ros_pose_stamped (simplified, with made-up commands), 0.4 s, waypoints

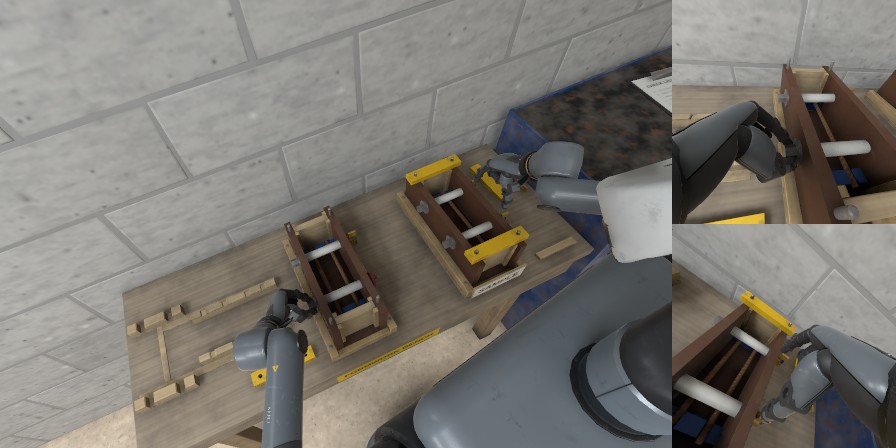R 441 -417 167, 2 3 -100, 98 -19 2, 59, tips 17 -5 123, 28 97 125, 6 43 74, -13 40 67. L 476 126 85, -10 -64 -76, -99 -1 13, 6, tips 17 -29 123, 24 -58 125, 6 -45 63, -14 -43 57. Base. Camera 99 185 931, 52 -23 -82, -53 -84 -10
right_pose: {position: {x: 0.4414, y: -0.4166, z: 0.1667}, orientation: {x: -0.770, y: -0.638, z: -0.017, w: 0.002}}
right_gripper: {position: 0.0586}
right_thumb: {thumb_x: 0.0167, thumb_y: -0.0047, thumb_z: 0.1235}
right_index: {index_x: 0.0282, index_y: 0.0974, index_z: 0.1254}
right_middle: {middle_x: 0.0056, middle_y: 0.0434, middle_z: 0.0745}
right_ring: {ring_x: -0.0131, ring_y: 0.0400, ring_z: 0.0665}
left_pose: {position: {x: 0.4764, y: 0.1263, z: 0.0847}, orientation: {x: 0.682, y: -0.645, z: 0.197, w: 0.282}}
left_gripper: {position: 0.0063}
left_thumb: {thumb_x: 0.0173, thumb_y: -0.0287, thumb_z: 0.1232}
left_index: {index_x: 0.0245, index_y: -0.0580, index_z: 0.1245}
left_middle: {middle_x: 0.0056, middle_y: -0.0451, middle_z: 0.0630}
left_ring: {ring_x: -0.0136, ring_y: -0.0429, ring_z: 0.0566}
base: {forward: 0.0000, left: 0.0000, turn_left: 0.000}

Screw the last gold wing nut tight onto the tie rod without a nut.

right_pose: {position: {x: 0.4563, y: -0.5069, z: 0.1456}, orientation: {x: -0.765, y: -0.630, z: 0.078, w: -0.112}}
right_gripper: {position: 0.0589}
right_thumb: {thumb_x: 0.0166, thumb_y: -0.0047, thumb_z: 0.1234}
right_index: {index_x: 0.0279, index_y: 0.0974, index_z: 0.1254}
right_middle: {middle_x: 0.0056, middle_y: 0.0435, middle_z: 0.0741}
right_ring: {ring_x: -0.0131, ring_y: 0.0399, ring_z: 0.0666}
left_pose: {position: {x: 0.4769, y: 0.1259, z: 0.0837}, orientation: {x: 0.683, y: -0.645, z: 0.196, w: 0.282}}
left_gripper: {position: 0.0000}
left_thumb: {thumb_x: 0.0202, thumb_y: -0.0446, thumb_z: 0.1182}
left_index: {index_x: 0.0235, index_y: -0.0438, index_z: 0.1187}
left_middle: {middle_x: 0.0056, middle_y: -0.0451, middle_z: 0.0629}
left_ring: {ring_x: -0.0135, ring_y: -0.0430, ring_z: 0.0566}
base: {forward: 0.0000, left: 0.0000, turn_left: 0.001}
